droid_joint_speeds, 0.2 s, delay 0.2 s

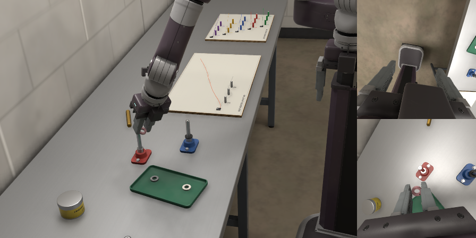R joints 37 63 35 51 -54 32 -42, 404 -565 141, -12 -44 -89, -80 57 -17, 23. L joints -33 38 9 99 0 33 33, 412 -38 317, 0 0 -100, 0 -100 0, 94. Torso joints 940. Camera 1392 37 840, -77 -38 -51, -40 91 -8

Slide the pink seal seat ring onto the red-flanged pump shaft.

[0.07, 0.00, 0.19, -0.12, -0.75, 0.22, 0.03, 0.82, 0.00, 0.00, 0.00, 0.00, 0.00, 0.00, 0.00, 0.00, 0.000]
